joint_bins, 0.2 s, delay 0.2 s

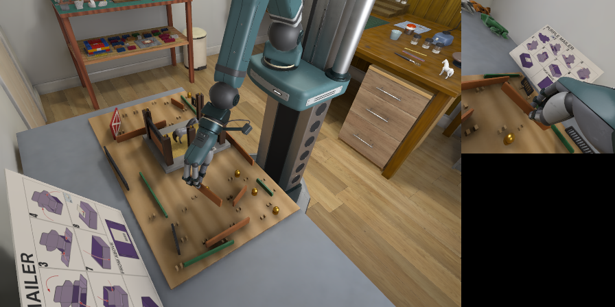R joints -25 33 123 -23 5, 550 246 89, 15 13 -98, 92 35 18, 0, tips 15 40 125, 24 57 125, 6 55 125. Torso joints 607. Base. Camera 766 655 653, -44 -56 -70, -82 57 6

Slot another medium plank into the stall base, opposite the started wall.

128 128 128 128 128 0 128 128 128 128 128 128 128 128 128 128 128 128 128
